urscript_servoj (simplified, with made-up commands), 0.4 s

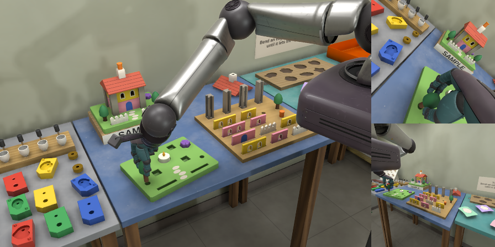R joints -7 96 65 89 50 -82 -57, 478 340 65, 0 0 -100, 97 -25 0, 26, tips 16 24 125, 24 66 126, 6 65 125, -10 42 57, -21 41 52. Torso joints 859. Base. Camera -181 748 671, 64 -56 -52, -67 -74 -4
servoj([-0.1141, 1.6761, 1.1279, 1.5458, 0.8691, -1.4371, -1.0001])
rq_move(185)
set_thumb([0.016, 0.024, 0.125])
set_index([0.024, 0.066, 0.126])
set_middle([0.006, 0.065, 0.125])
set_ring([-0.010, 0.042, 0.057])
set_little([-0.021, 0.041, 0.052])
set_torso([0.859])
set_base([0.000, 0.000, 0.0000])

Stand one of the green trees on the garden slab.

servoj([-0.1200, 1.6810, 1.1019, 1.5665, 0.8248, -1.4519, -0.9497])
rq_move(224)
set_thumb([0.016, 0.032, 0.123])
set_index([0.023, 0.063, 0.125])
set_middle([0.007, 0.060, 0.123])
set_ring([-0.010, 0.042, 0.058])
set_little([-0.022, 0.041, 0.053])
